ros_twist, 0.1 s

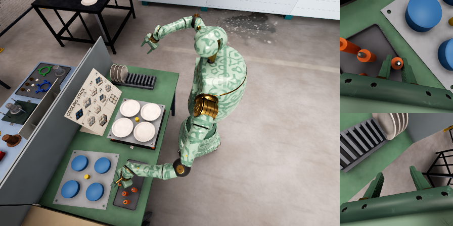R 554 -376 243, 65 0 -76, 70 -39 59, 63. L 505 626 39, 40 35 -85, 67 -74 1, 23. Base. Camera 162 669 1127, 10 -48 -87, -99 -16 -2

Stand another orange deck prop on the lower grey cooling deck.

right_twist: {linear: {x: 0.000, y: 0.000, z: 0.000}, angular: {x: 0.00, y: 0.00, z: 0.00}}
right_gripper: {position: 0.063}
left_twist: {linear: {x: 0.000, y: 0.000, z: 0.000}, angular: {x: 0.00, y: 0.00, z: 0.00}}
left_gripper: {position: 0.000}
cmd_vel: {linear: {x: 0.000, y: 0.000}, angular: {z: 0.00}}
